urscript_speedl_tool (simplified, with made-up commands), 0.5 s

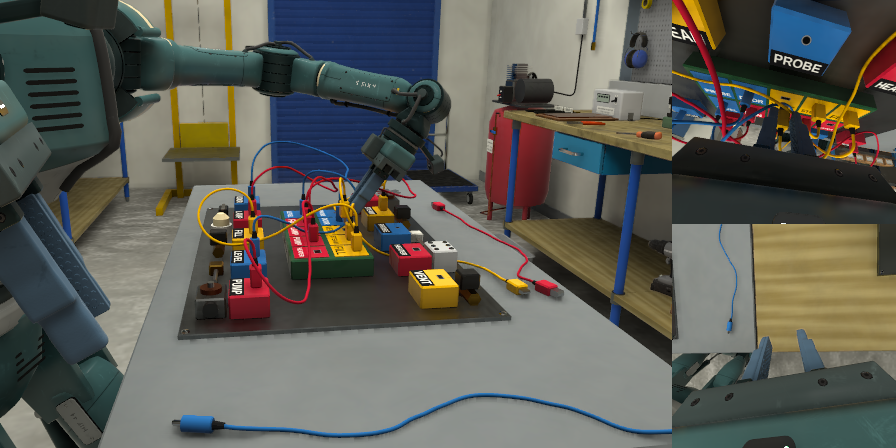R -132 133 292, 40 91 13, 32 0 -95, 36. L 35 251 1008, -57 82 -8, 14 0 -99, 18. Base. Camera 336, 0 27 96, 100 0 0

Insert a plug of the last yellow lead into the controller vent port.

right: speedl(in_tool([0.000, 0.000, 0.000, 0.00, 0.00, 0.00]), a=5)
right: rq_move(172)
left: speedl(in_tool([0.025, -0.001, 0.034, 0.01, 0.00, 0.01]), a=5)
left: rq_move(255)
set_base([0.000, 0.000, 0.000])
